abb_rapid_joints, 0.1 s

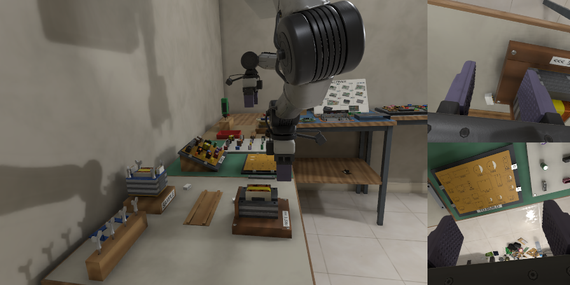R joints -42 9 1 139 7 -97 6, 143 -260 253, 0 0 -100, 1 -100 0, 94. L joints -24 34 -69 109 -12 -70 82, -15 136 95, 0 0 -100, -10 99 0, 52. Torso joints 656. Base. Camera -59 857 379, 32 -92 -25, -95 -31 -7
T_ROB_R: MoveAbsJ [-41.7,8.5,0.8,139.1,6.9,-96.9,5.7], vmax, fine, tool0;
T_ROB_R: g_MoveTo 94.0;
T_ROB_L: MoveAbsJ [-23.6,34.4,-68.6,108.9,-11.5,-69.6,82.0], vmax, fine, tool0;
T_ROB_L: g_MoveTo 51.5;
Set_torso [656.0];
Set_base [0.0,0.0,0.0];

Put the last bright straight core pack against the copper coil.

T_ROB_R: MoveAbsJ [-41.7,8.5,0.8,139.1,7.0,-96.9,5.7], vmax, fine, tool0;
T_ROB_L: MoveAbsJ [-21.7,26.1,-69.2,104.4,-12.2,-73.3,79.9], vmax, fine, tool0;
Set_base [0.0,-0.1,0.0];
